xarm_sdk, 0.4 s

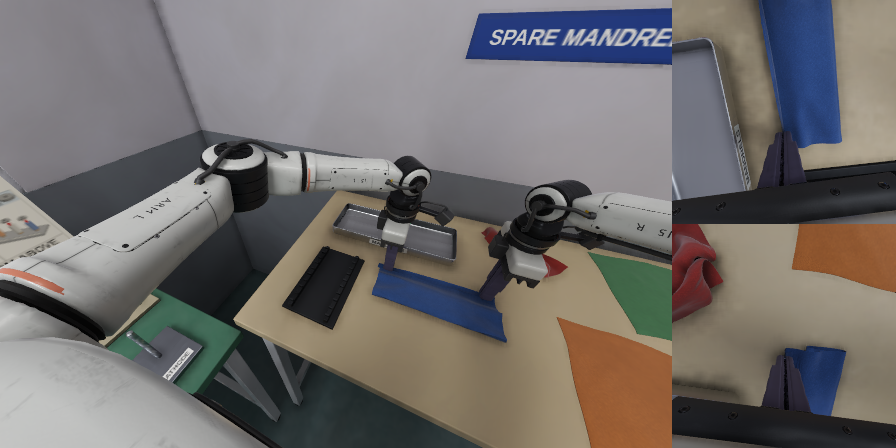R 567 -159 871, 0 0 -100, -100 -3 0, 2. L 556 71 870, 0 0 -100, -100 -3 0, 2. Base. Head 25 40. Camera 147 36 1332, 69 32 -64, 42 -91 0
right.set_servo_cartesian([566.7, -159.0, 871.2, -179.9, -0.1, -88.0])
right.set_gripper_position(13)
left.set_servo_cartesian([556.0, 71.0, 869.7, -179.8, -0.2, -88.2])
left.set_gripper_position(12)
base.move(0.0, 0.0, 0.0)
head.move(25.0, 40.0)

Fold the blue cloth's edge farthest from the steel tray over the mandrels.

right.set_servo_cartesian([566.9, -158.9, 867.1, -180.3, -0.3, -88.5])
right.set_gripper_position(92)
left.set_servo_cartesian([555.7, 70.6, 867.6, -180.0, 0.3, -88.2])
left.set_gripper_position(92)
base.move(-0.1, 0.0, 0.0)
